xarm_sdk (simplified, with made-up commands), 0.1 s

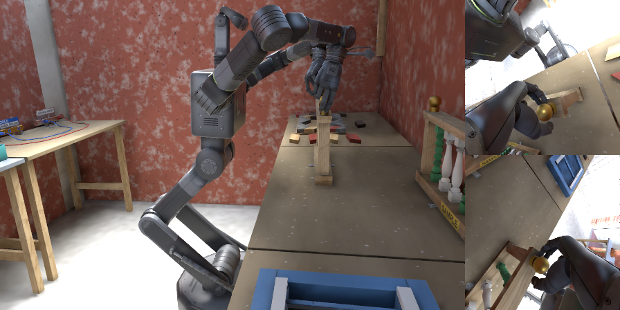R 413 -153 1088, -26 40 -88, -13 -92 -38, 46, tips 15 17 124, 24 78 126, 6 78 125, -10 41 64, -21 38 57. L 407 247 1087, 46 -11 -88, 82 43 38, 46, tips 15 -16 124, 24 -77 125, 6 -77 126, -10 -41 64, -22 -40 57. Base. Camera 368 -1399 1267, -22 94 -27, 98 21 -6
right.set_servo_cartesian([413.3, -152.7, 1087.7, -156.8, 16.9, -1.0])
right.set_gripper_position(405)
right.move_thumb(15.2, 16.8, 124.2)
right.move_index(23.8, 77.5, 125.5)
right.move_middle(6.1, 77.6, 125.1)
right.move_ring(-9.6, 40.8, 64.3)
right.move_little(-21.0, 38.3, 57.4)
left.set_servo_cartesian([407.3, 246.9, 1086.9, 156.9, 16.9, 110.3])
left.set_gripper_position(407)
left.move_thumb(14.8, -16.2, 124.2)
left.move_index(24.0, -76.9, 125.1)
left.move_middle(6.2, -77.4, 125.6)
left.move_ring(-10.3, -41.1, 63.6)
left.move_little(-22.1, -40.0, 57.3)
base.move(0.0, 0.0, 0.0)

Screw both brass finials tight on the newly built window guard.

right.set_servo_cartesian([413.6, -152.4, 1087.7, -156.8, 16.7, 20.5])
right.move_thumb(15.1, 16.6, 124.2)
right.move_index(23.8, 77.4, 125.5)
right.move_middle(6.2, 77.7, 125.0)
right.move_ring(-9.7, 40.5, 65.6)
right.move_little(-20.7, 38.6, 58.6)
left.set_servo_cartesian([407.5, 246.3, 1086.5, 157.0, 16.8, 129.2])
left.set_gripper_position(406)
left.move_thumb(14.6, -16.5, 124.3)
left.move_index(24.0, -77.2, 125.1)
left.move_middle(6.2, -77.0, 125.6)
left.move_ring(-10.3, -41.0, 64.8)
left.move_little(-21.9, -40.0, 58.1)
base.move(0.0, -0.1, 0.0)
